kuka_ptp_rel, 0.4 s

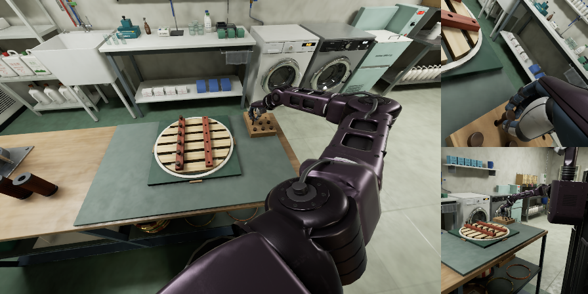R joints 50 88 -68 81 92 -35 -2, 448 -529 88, 0 0 -100, 99 -10 0, 10, tips 13 29 104, 21 53 105, 4 51 105, -8 34 52, -17 33 47. Torso joints 635. Base. Head -38 52. Camera 110 -51 570, 49 -38 -78, -62 -78 0

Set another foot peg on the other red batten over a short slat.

PTP_REL {A1 0.99, A2 4.70, A3 2.39, A4 13.88, A5 -4.24, A6 -3.34, A7 5.46}
GRIP(0.0)
SET_thumb({thumb_x -0.9, thumb_y -0.8, thumb_z 0.5})
SET_ring({ring_x 0.1, ring_y 0.0, ring_z -2.1})
SET_little({little_x -0.6, little_y -0.3, little_z -2.2})
